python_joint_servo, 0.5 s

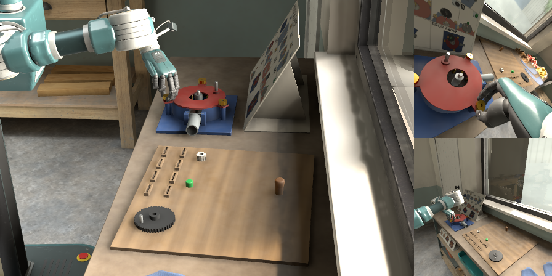R joints 101 2 -106 102 80 -104 150, 455 76 75, -1 1 -100, 61 -79 -1, 17, tips 14 30 125, 24 63 125, 6 62 125, -10 43 56, -22 42 51. Torso joints 601. Base. Camera 620 -1741 906, -2 88 -47, 100 1 -3
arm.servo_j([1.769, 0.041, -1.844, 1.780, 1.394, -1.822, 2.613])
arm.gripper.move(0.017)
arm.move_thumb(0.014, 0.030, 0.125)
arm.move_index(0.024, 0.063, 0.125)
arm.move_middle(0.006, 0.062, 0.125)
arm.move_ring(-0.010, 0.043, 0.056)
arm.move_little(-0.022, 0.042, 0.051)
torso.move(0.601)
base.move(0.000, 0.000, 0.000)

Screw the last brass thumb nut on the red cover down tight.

arm.servo_j([1.771, -0.033, -1.863, 1.600, 1.612, -1.888, 2.874])
arm.gripper.move(0.023)
arm.move_thumb(0.014, 0.027, 0.125)
arm.move_index(0.025, 0.066, 0.125)
arm.move_middle(0.007, 0.065, 0.125)
arm.move_little(-0.022, 0.041, 0.051)
